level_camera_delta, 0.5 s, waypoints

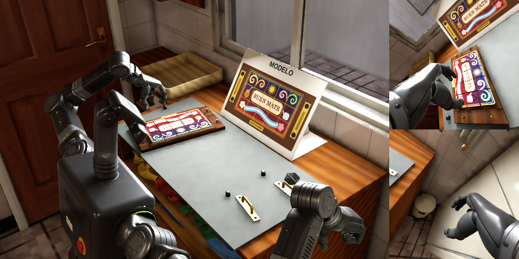R 295 808 707, -1 100 0, 92 0 39, 58, tips 15 10 125, 24 83 125, 7 83 126, -10 40 66, -22 39 60. L -206 776 1385, 0 100 0, -78 0 -63, 58, tips 15 -10 125, 24 -84 125, 7 -83 125, -10 -40 66, -21 -39 60. Base. Camera 1811, -4 54 84, 100 7 0

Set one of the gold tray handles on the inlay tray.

R498498503500500500501t500500500i500500500m500501500r500500500l500500500 L498501503500500500500t500500500i500500500m500500500r500500500l500500500 B493593500
